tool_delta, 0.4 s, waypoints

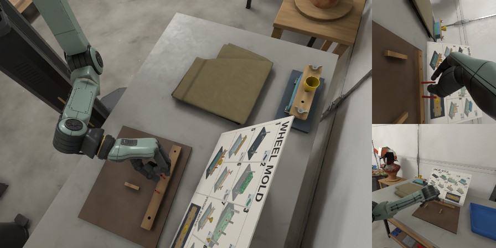R -140 649 130, 38 73 -56, 90 -16 40, 5, tips 19 38 149, 21 74 150, 8 52 90, -13 48 80. Base. Camera 714, -9 91 40, 99 10 0

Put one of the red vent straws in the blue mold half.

R503499504500500500496t500505500i500497500m500500500r500500500 B500500500
